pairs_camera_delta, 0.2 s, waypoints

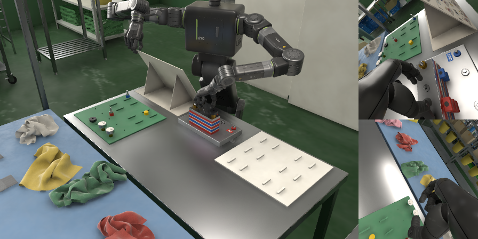R -198 -323 1643, 2 85 52, -26 51 -82, 16, tips 17 25 106, 17 69 108, 7 43 74, -10 40 66, -21 39 60. L 131 -62 1658, 2 85 52, 85 26 -47, 41, tips 22 -21 124, 24 -77 125, 7 -78 125, -10 -40 66, -21 -39 60. Base. Camera 968, -2 -85 -52

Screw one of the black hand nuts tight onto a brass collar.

R: position x=+1 y=+1 z=-1 rotation rx=+0.1 ry=+0.0 rz=+0.0 grip=+1 thumb thumb_x=+0 thumb_y=+0 thumb_z=+0 index index_x=+0 index_y=+0 index_z=+0 middle middle_x=+0 middle_y=+0 middle_z=+0 ring ring_x=+0 ring_y=+0 ring_z=+0 little little_x=+1 little_y=+0 little_z=+0 | L: position x=+8 y=-5 z=+9 rotation rx=+0.2 ry=-0.2 rz=-0.1 grip=+4 thumb thumb_x=-5 thumb_y=+5 thumb_z=+0 index index_x=+0 index_y=+0 index_z=+0 ring ring_x=+0 ring_y=+0 ring_z=+0 little little_x=+0 little_y=+0 little_z=+0 | base forward=+0 left=+0 turn_left=+0.0
